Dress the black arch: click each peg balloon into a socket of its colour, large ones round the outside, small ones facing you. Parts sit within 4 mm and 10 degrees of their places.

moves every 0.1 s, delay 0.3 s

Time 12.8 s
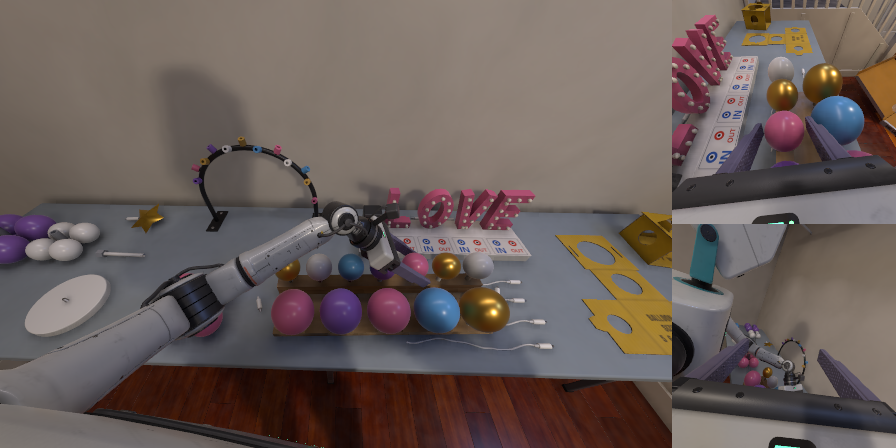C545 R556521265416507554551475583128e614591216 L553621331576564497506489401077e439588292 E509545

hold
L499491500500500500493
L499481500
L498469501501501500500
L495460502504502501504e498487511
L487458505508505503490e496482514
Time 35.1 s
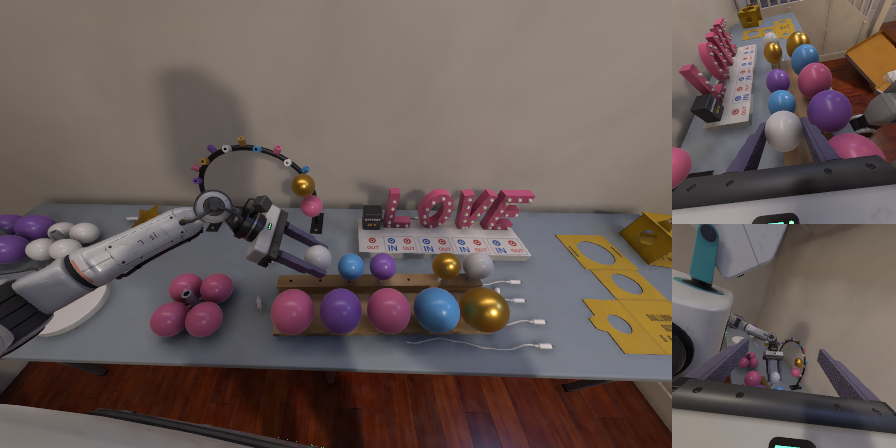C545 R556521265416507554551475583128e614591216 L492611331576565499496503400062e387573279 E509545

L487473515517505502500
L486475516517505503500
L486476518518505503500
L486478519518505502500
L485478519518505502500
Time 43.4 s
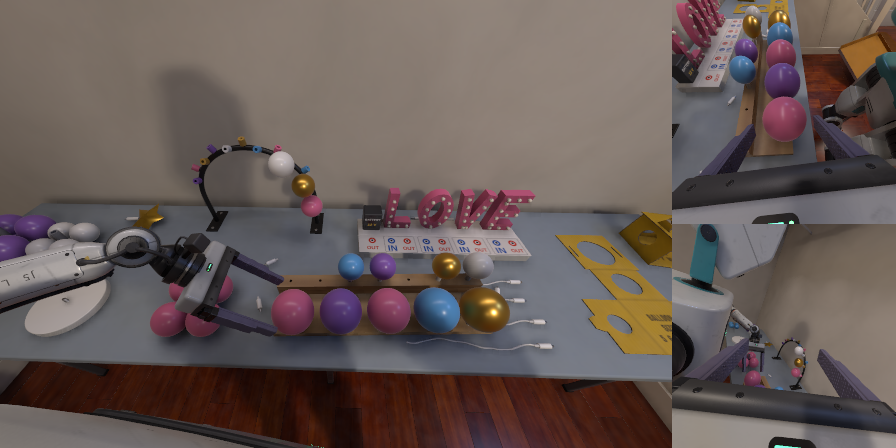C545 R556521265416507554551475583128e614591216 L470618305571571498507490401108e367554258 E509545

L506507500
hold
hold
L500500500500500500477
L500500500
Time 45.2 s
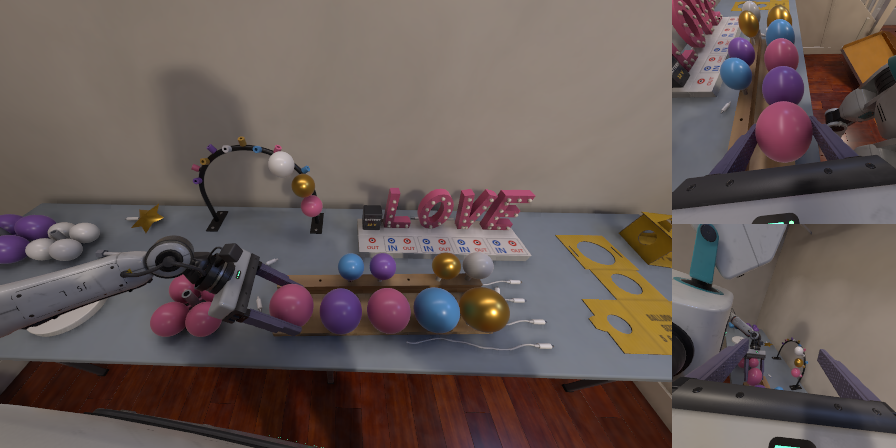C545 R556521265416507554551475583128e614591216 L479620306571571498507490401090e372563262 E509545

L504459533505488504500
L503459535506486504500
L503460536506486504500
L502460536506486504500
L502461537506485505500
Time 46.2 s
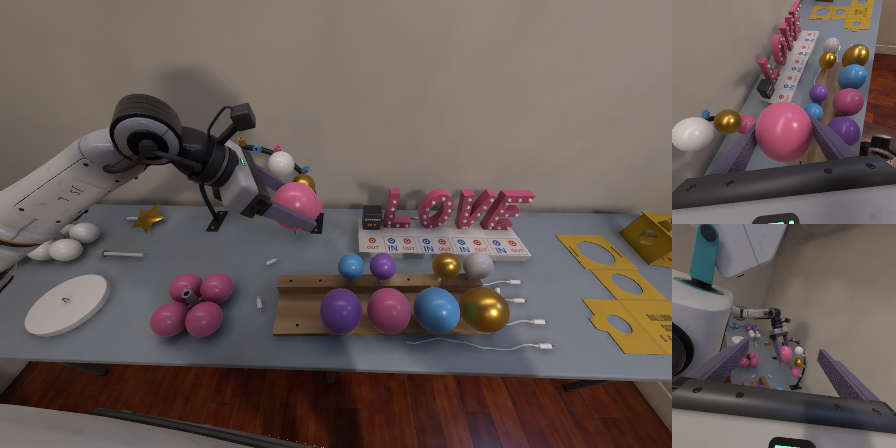C545 R555521265416507554551475582128e614591216 L482575341552577537547510413090e386556287 E509545

L499465541506486504500
L498467543507485504500
L497469544507485505500
L496473546506486505500
L493479547506487504500
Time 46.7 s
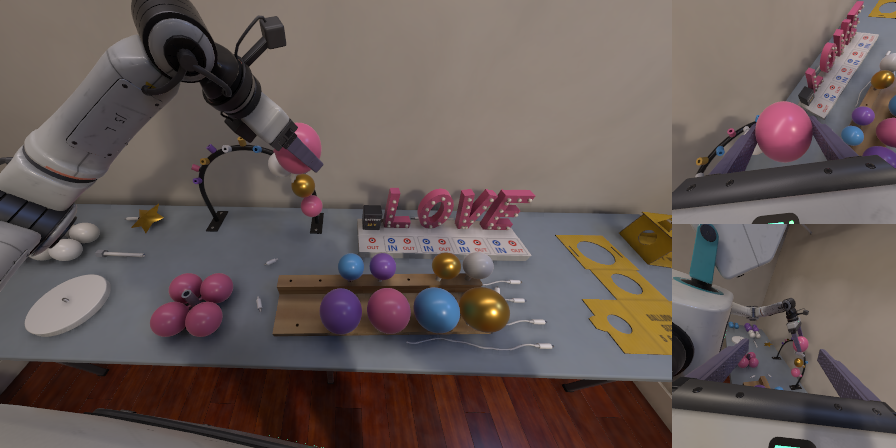C545 R555521265416507554551475582128e614591216 L482555363532576557568524431090e402545302 E509545

L490490546506490504500
L487502541504492503500
L483516532503495501500
L482526522502497501500
L485526513
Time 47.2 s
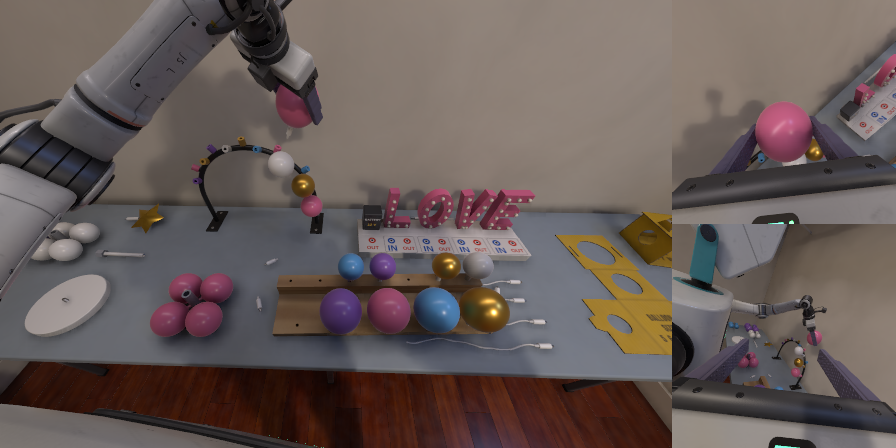C545 R555521265416507554551475582128e614591216 L479543388509571570580536453090e418534309 E509545

L490519506501500500500
L496510501
L499503500500500500490
hold
hold
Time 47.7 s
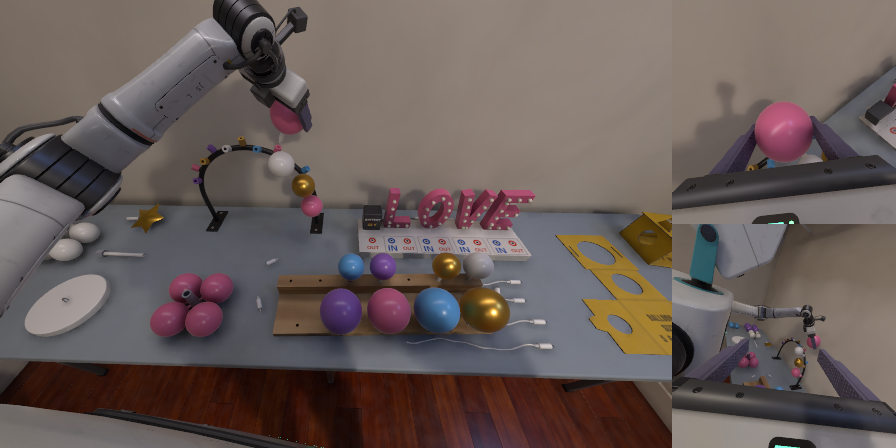C545 R556521265416507554551475583128e614591216 L471553399503569572582539459091e416539308 E509545

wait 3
L499501500
L498503501
L497505502
L496507502
L495510502
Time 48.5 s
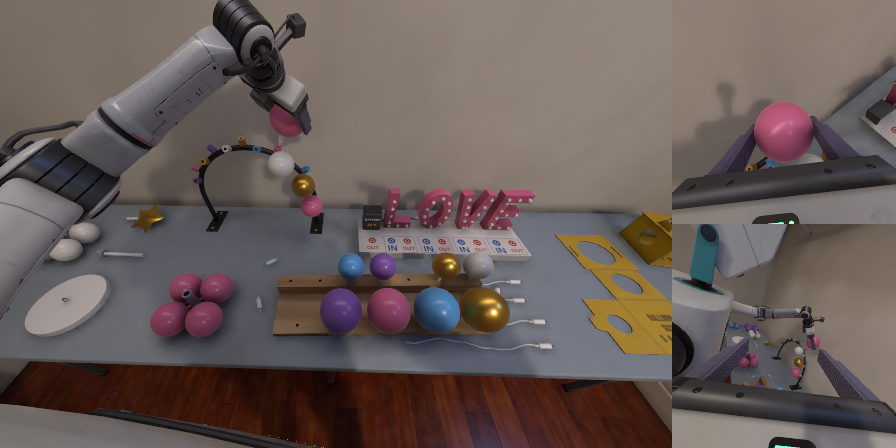C545 R556521265416507554551475583128e614591216 L471554399503569573582539459092e415539308 E509545

L494512502
L493514503
L491516503
L488522505
L486526505
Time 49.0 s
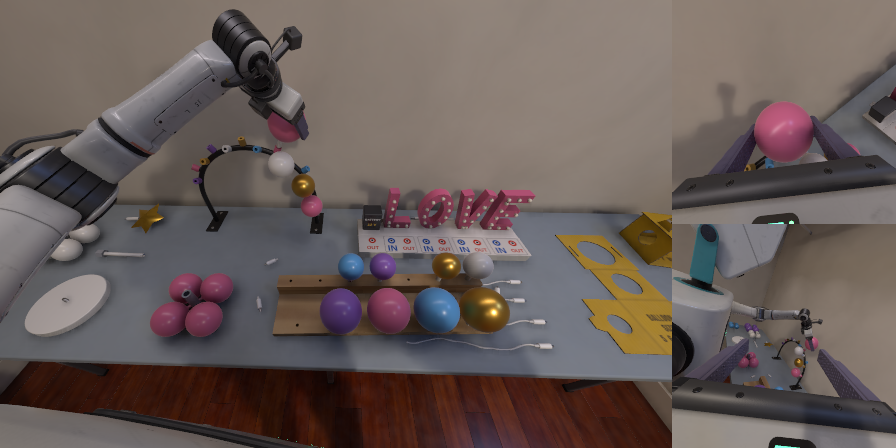C545 R556521265416507554551475583128e614591216 L469558400504569573582539459092e413542307 E509545

L485528505
L483528506
R497500505 L483528506
hold
hold
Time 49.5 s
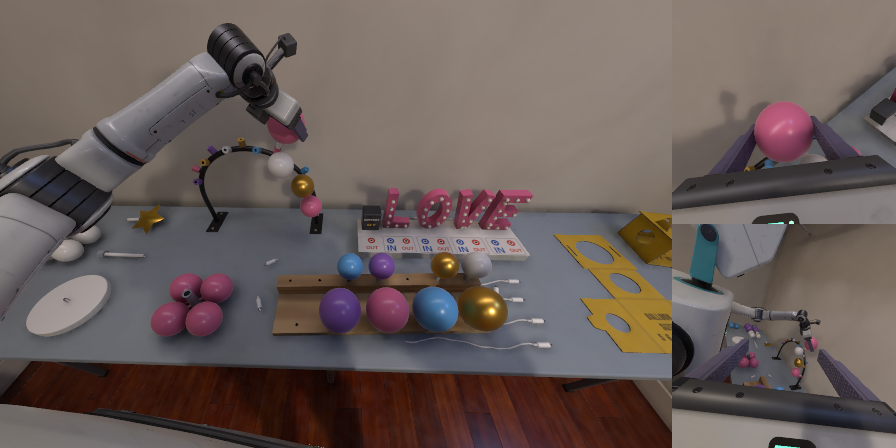C545 R555522266416507554551475582128e613591217 L468558402506566575582539459092e410544307 E509545

L488521504
L492514502
L494510501
L496506501497498502516
hold
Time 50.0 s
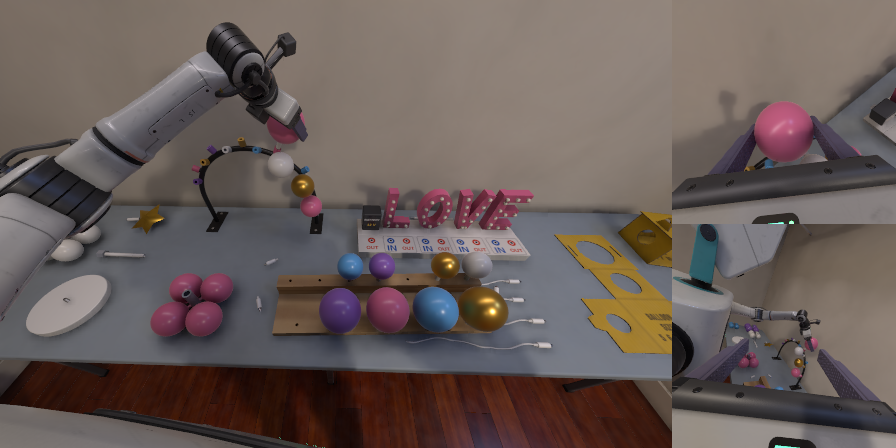C545 R555522266416507554551475582128e613591216 L468558401506566575582539459092e410544307 E509545

hold
hold
hold
hold
hold
L499502501
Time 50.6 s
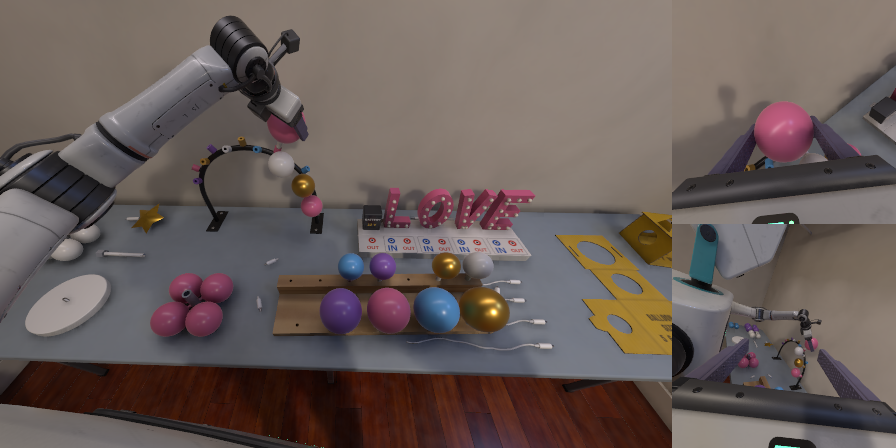C545 R555521266416507554551475582128e614591216 L469558401505568573582539459092e412543307 E509545

L501498498
R501500499 L501493493
L499488488
L498480479
L499476470499501500500
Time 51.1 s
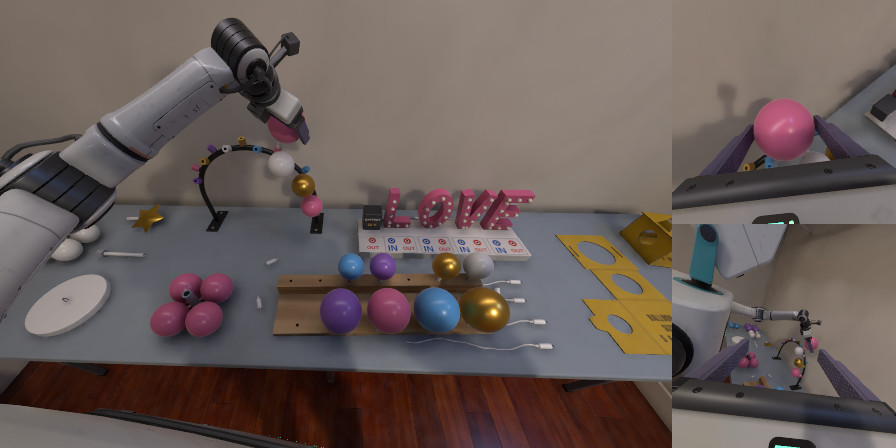C545 R555521266416507554551475583128e614590216 L468559400503569573582539459108e412543307 E509545

L500483461499503499500
L500495456498505498500
L501509454497510497500
L503517454496514496500
L504523456495516496500
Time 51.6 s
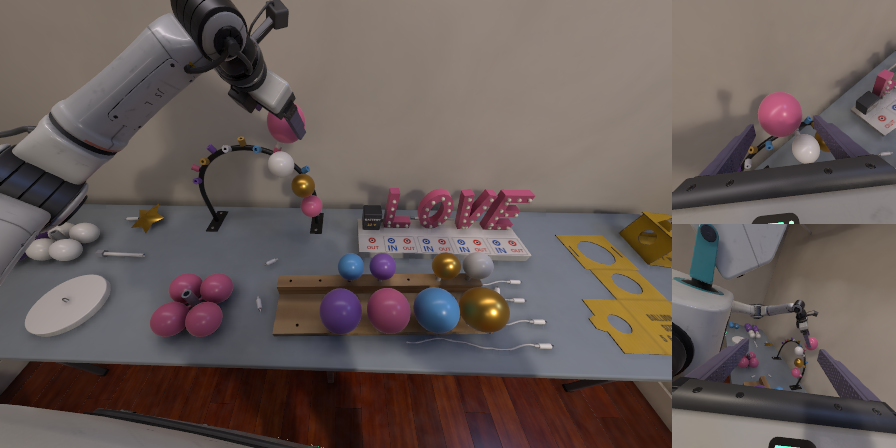C545 R556521265416507554551475583128e614591216 L467550384507569572581538456108e406540305 E509545

L505525459495517495500
L506526460495518495500
L506527461494518495500
L506528462494517495500
L505528462495517494500
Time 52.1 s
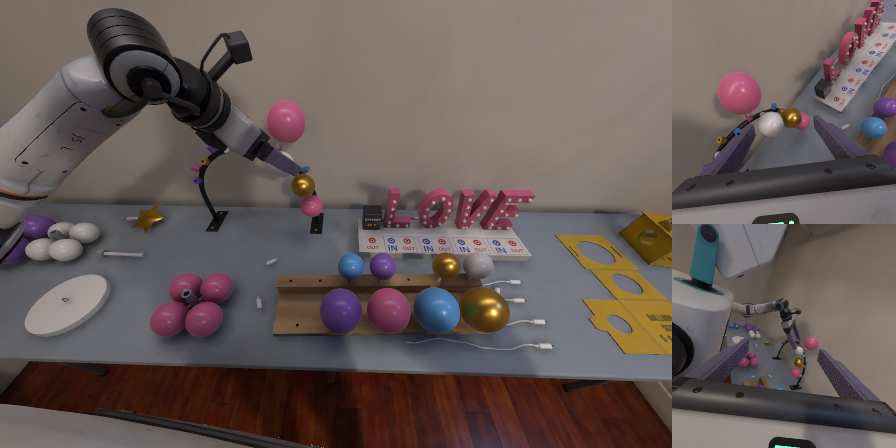C545 R556521265416507554551475583128e614591216 L469560360531572562569529433108e390547293 E509545

L505529463495517494500
L506529463495517495500
L507529464496517495500
L507529464496517495500
L507530464495517495500
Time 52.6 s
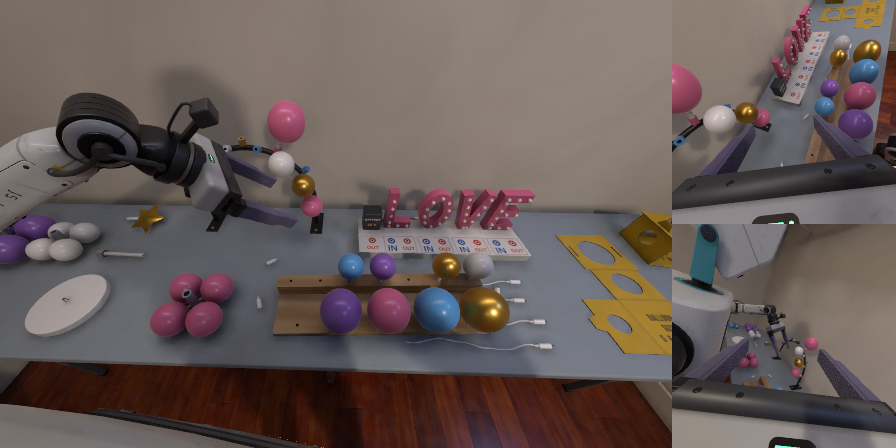C545 R556521265416507554551475583128e614591216 L472575339555572541545516412108e375551276 E509545

L508531465495517495500
L509532466496517495500
L511534466496516495500
L516536469496513496500
L519535475497510498500
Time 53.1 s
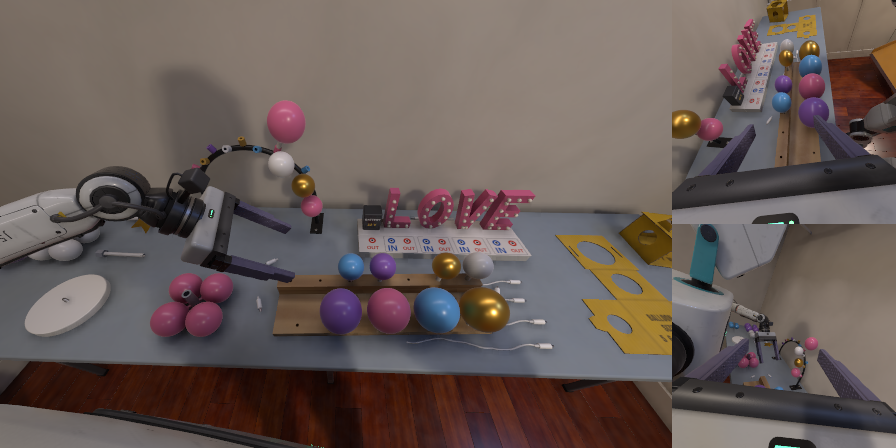C545 R556521265416507554551475583128e614591216 L477592319572568515515505401108e369550264 E509545

L517526484499506499500
L513516493
L507508498
hold
hold
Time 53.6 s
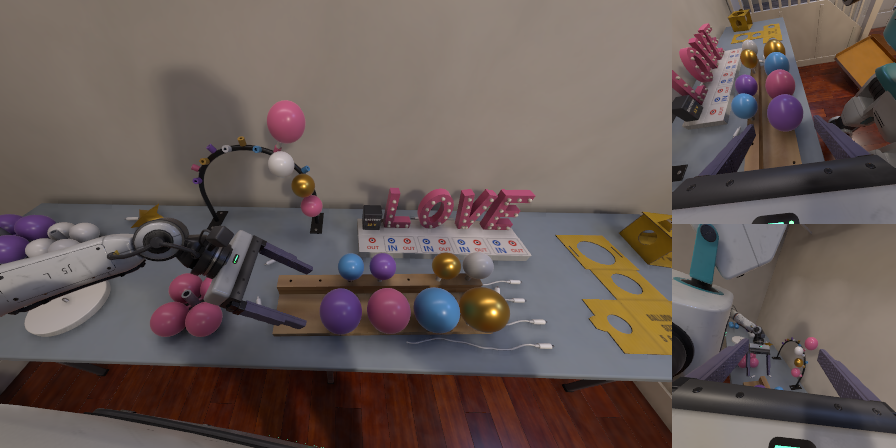C545 R556521265416507554551475583128e614591216 L485609306577564497497500400108e371559264 E509545

hold
L506505499
L515511499
L525519499e515519513
L531526499
L531526499
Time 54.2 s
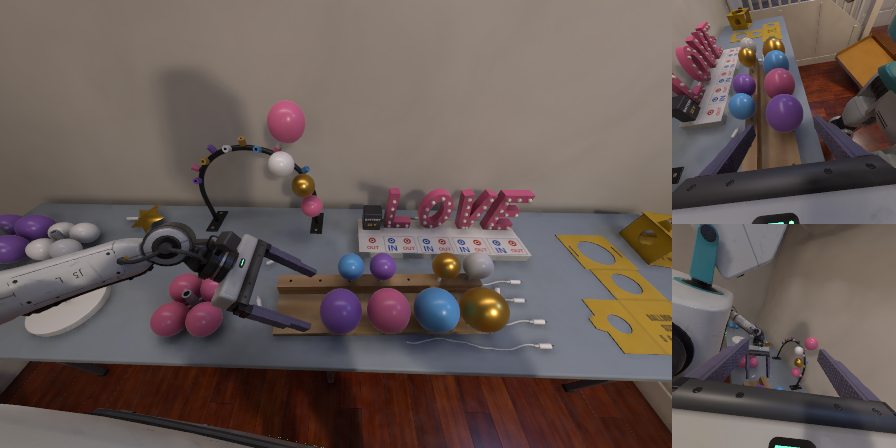C545 R556521265416507554551475583128e614591216 L487611305577564498497500400108e373562266 E509545

L527522499
L520517499
L513512499
L507506500
hold
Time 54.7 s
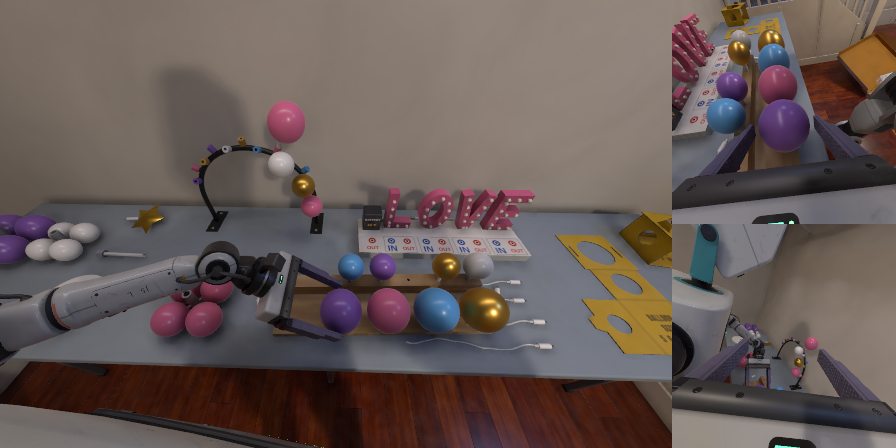C545 R556522265416507554551475583128e613591216 L503623305577564497497500400108e384575273 E509545

hold
L499499500500500500479
hold
L500500500
hold
hold
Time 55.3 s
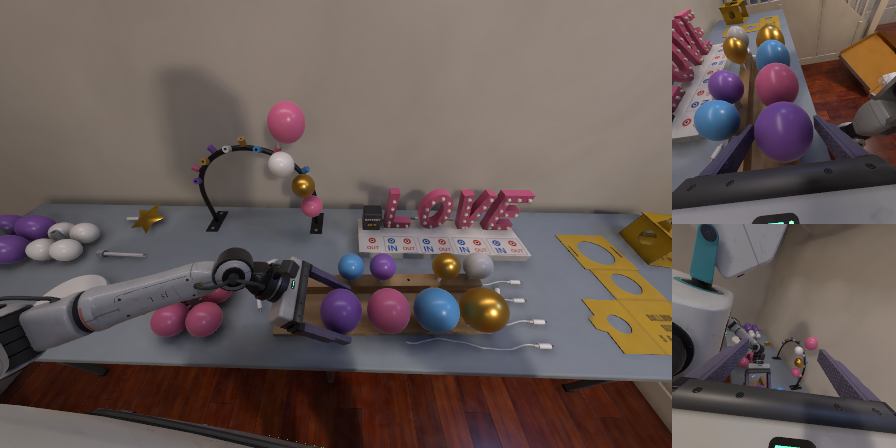C545 R556521265416507554551475583128e613591216 L506627305576564498497500400108e387578274 E509545

hold
hold
hold
L500492500500500500494
L500483500
L499472501
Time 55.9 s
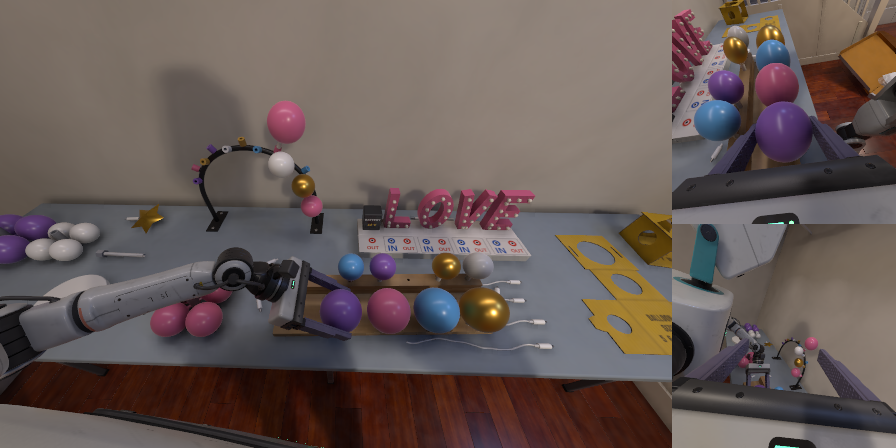C545 R556521265416507554551475583128e613591216 L506627305576564498497500400092e387578274 E509545

L498461502499499499500
L495454505499498499500
L493451507500496498500
L490450510499494497500
L487451513499493497500
